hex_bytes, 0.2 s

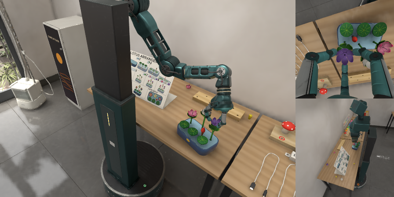R 345 654 683, 0 100 0, -6 0 100, 47, tips 0 -31 152, 28 16 152, -28 16 152. Base. Camera 845, 1 61 80, 100 -1 0

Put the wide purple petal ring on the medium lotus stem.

7FF7FF871800800800C8C800800800800800800800800800800800800
